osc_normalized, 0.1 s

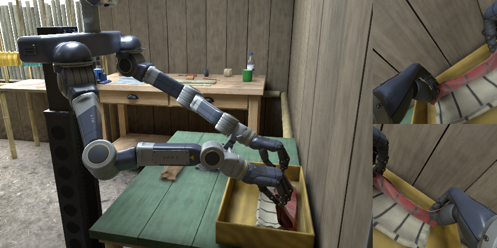R 723 -264 93, 41 11 -91, 91 6 41, 1, tips 15 38 124, 20 51 126, 4 57 124, -13 50 121, -28 51 109. L 728 -75 93, 42 -11 -90, -90 7 -42, 0, tips 15 -38 124, 18 -53 126, 5 -53 124, -13 -47 121, -28 -50 109. Base. Camera 681 -1103 580, -25 92 -30, 97 25 -2

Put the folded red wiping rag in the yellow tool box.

[-0.025, -0.005, -0.030, -0.006, 0.034, 0.000, 1.00, 0.000, 0.000, 0.000, 0.000, 0.000, 0.000, 0.000, 0.000, 0.000, 0.000, 0.000, 0.000, 0.000, 0.000, 0.000, -0.025, 0.006, -0.022, 0.004, 0.026, 0.000, 1.00, 0.000, 0.000, 0.000, 0.000, 0.000, 0.000, 0.000, 0.000, 0.000, 0.000, 0.000, 0.000, 0.000, 0.000, 0.000, 0.000, 0.000, 0.000]
